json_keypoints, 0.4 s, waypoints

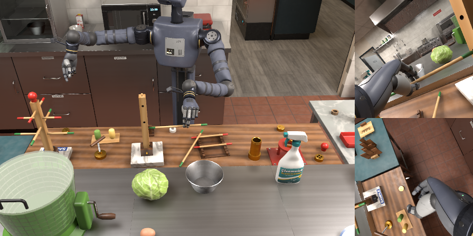R 573 -485 281, 69 35 -63, -30 -66 -69, 18, tips 15 23 124, 15 70 125, 7 43 74, -10 40 66, -21 39 59. L 733 203 185, 58 6 -81, -78 -27 -57, 6, tips 15 -35 124, 24 -56 126, 6 -56 125, -10 -41 59, -21 -41 54. Base. Camera 1991 480 1127, -79 -20 -57, -23 97 -2
{"right": {"points": [489.2, -527.2, 356.1, 578.2, -472.7, 293.9, 566.9, -497.8, 267.4], "thumb": [14.7, 23.4, 123.9], "index": [15.1, 70.3, 125.4], "middle": [6.6, 43.0, 73.9], "ring": [-9.8, 40.1, 65.9], "little": [-21.3, 39.3, 59.4]}, "left": {"points": [663.7, 196.2, 282.4, 722.7, 199.7, 177.2, 743.1, 206.8, 192.1], "thumb": [15.0, -35.0, 124.1], "index": [23.9, -56.1, 125.5], "middle": [6.4, -56.3, 125.5], "ring": [-10.0, -41.3, 59.0], "little": [-21.4, -40.6, 53.6]}, "base": [0.0, 0.0, 0.000]}

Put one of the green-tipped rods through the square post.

{"right": {"points": [489.2, -527.2, 356.2, 578.2, -472.6, 294.0, 566.9, -497.9, 267.4], "thumb": [14.6, 24.0, 123.9], "index": [15.3, 69.3, 125.4], "middle": [6.6, 43.1, 74.1], "ring": [-9.8, 40.1, 65.6], "little": [-21.1, 39.3, 59.4]}, "left": {"points": [695.1, 100.5, 282.9, 756.6, 104.8, 179.4, 772.1, 110.2, 190.8], "thumb": [15.1, -41.0, 122.6], "index": [23.1, -52.7, 124.4], "middle": [6.2, -54.0, 124.3], "ring": [-10.4, -40.8, 59.3], "little": [-21.0, -40.6, 53.5]}}
